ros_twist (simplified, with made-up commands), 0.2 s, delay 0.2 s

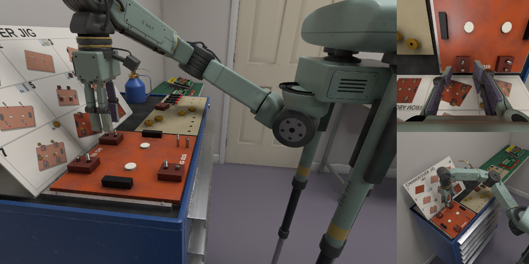R 701 162 77, 0 0 -100, -1 100 0, 44. Base. Camera 448 582 260, 9 -90 -43, -99 -11 3

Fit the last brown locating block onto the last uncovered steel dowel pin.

twist: {linear: {x: -0.024, y: -0.152, z: 0.000}, angular: {x: 0.00, y: 0.00, z: -0.14}}
gripper: {position: 0.052}
cmd_vel: {linear: {x: 0.000, y: 0.000}, angular: {z: 0.00}}
